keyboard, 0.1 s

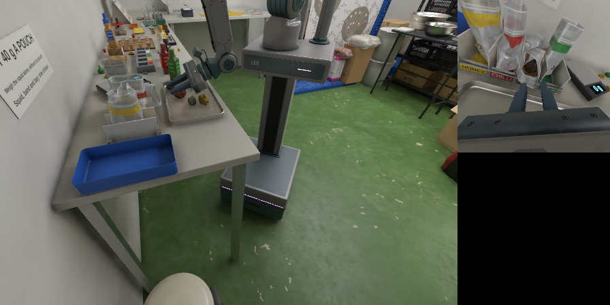R -209 332 738, -90 38 -20, -37 -44 82, 24. Base. Camera 1236, 0 66 75, 100 0 0

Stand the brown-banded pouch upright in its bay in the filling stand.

> a11 f1 s2
